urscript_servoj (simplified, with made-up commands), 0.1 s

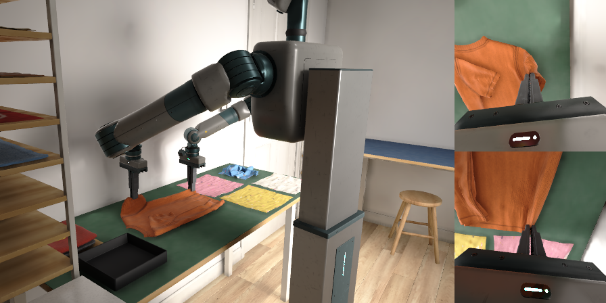R joints 71 14 -107 74 -105 64 -30, 634 -46 816, 3 0 -100, 99 12 3, 4. L joints 55 35 -71 82 61 -81 -40, 651 255 850, 3 0 -100, 99 11 3, 2. Torso joints 857. Base. Camera -621 980 1396, 68 -69 -24, -71 -71 2
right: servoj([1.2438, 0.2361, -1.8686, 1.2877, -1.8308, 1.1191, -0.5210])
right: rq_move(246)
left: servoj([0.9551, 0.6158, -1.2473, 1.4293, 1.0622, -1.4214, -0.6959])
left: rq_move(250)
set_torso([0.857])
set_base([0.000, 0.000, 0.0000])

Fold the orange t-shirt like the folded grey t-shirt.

right: servoj([1.2589, 0.2747, -1.8862, 1.4063, -1.9179, 1.1018, -0.4103])
right: rq_move(247)
left: servoj([0.9327, 0.6893, -1.2433, 1.6286, 1.0109, -1.4415, -0.5771])
left: rq_move(246)
